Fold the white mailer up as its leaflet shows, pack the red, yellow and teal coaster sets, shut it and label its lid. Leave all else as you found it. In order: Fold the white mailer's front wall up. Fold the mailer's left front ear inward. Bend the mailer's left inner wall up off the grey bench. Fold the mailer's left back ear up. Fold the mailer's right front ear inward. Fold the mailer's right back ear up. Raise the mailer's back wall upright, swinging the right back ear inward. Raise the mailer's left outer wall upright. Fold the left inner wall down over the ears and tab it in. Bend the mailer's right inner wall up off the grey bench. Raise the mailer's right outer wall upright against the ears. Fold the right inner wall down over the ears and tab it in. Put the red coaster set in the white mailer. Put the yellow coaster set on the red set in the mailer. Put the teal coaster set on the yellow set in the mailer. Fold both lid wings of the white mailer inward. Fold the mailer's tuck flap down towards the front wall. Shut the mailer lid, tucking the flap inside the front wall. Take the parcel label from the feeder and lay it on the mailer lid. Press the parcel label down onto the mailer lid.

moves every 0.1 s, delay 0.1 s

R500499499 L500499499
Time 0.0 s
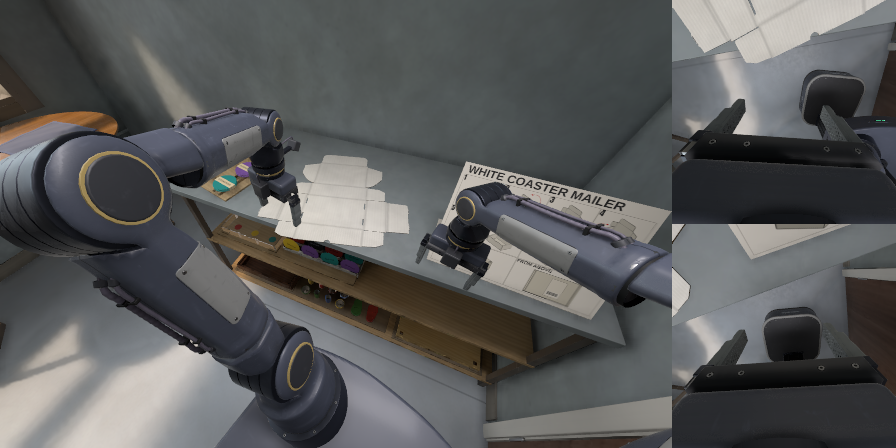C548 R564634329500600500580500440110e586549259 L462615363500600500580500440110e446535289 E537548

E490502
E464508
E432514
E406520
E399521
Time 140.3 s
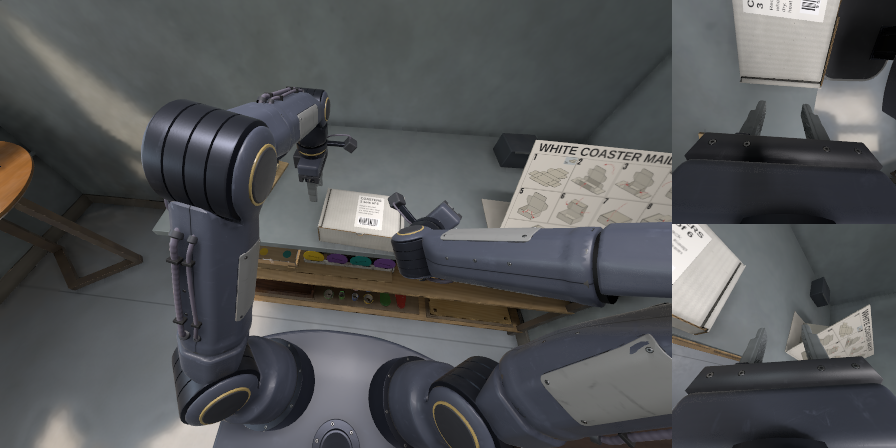C554 R560617341550550571555419519050e572532262 L482624366500600496482497402051e471539295 E507554

L468492508
L484496503
L495498500
hold
hold
hold
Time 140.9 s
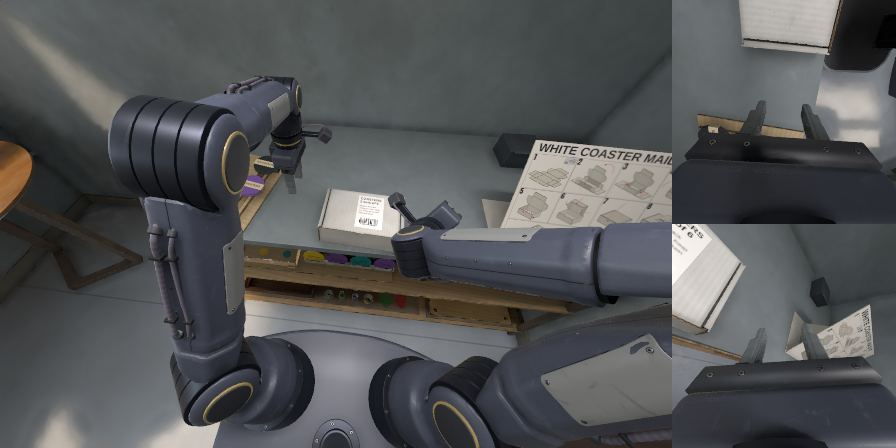C554 R560617341550550571555419519050e572532262 L471621369500600496482496402051e464538297 E507554

hold
L501500500
hold
hold
L500499499
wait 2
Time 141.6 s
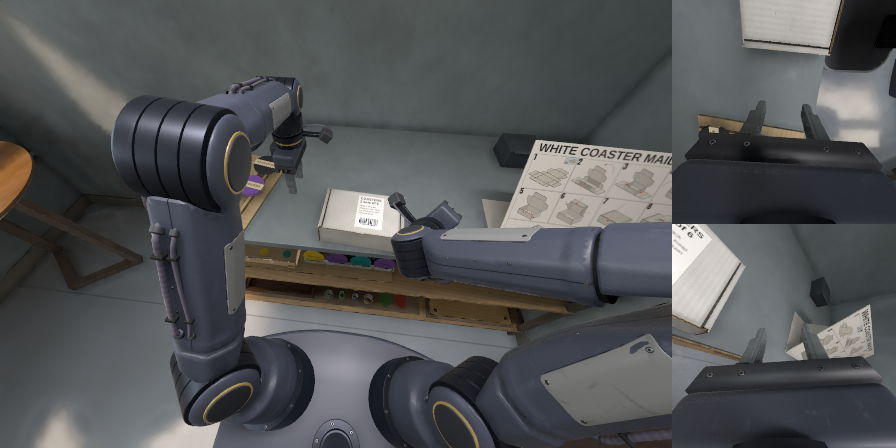C554 R560617341550550571555419519050e572532262 L472621369500600496482496402051e464538297 E507554

hold
hold
hold
hold
hold
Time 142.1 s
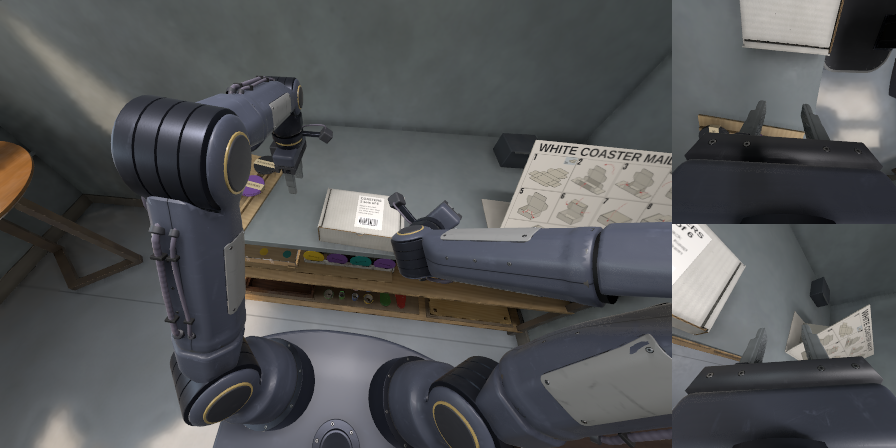C554 R560617341550550571555419519050e572532262 L472621369500600496482496402051e464538297 E507554

done
